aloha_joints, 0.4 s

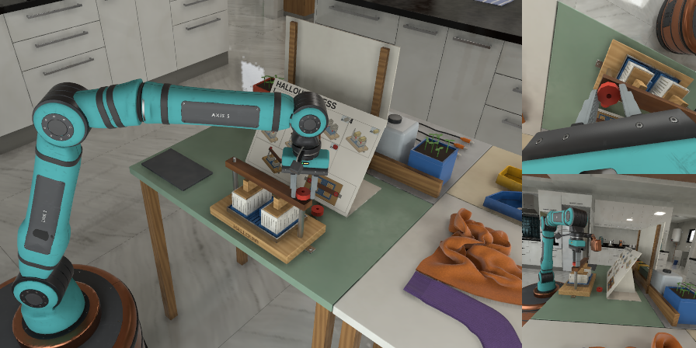R joints 26 15 79 0 86 -84, 740 -334 178, 0 0 -100, -85 53 0, 37. Camera 242 -1135 913, 35 73 -59, 90 -43 0
[0.457, 0.270, 1.373, -0.001, 1.494, -1.471, 0.34]

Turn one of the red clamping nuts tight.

[0.458, 0.270, 1.374, 0.001, 1.495, -0.385, 0.24]
